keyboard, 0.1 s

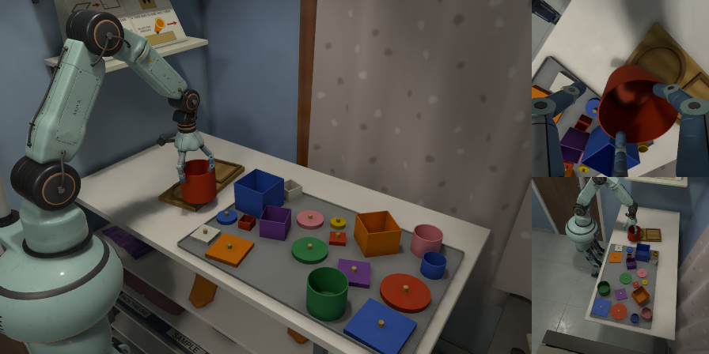R -259 701 1246, 0 100 0, 36 1 93, 104, tips 0 -62 146, 51 30 147, -51 30 147. Base. Camera 862, -1 51 86, 100 2 0

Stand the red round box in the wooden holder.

> a13 f1 w18 e2 z38 middle -1 1 0
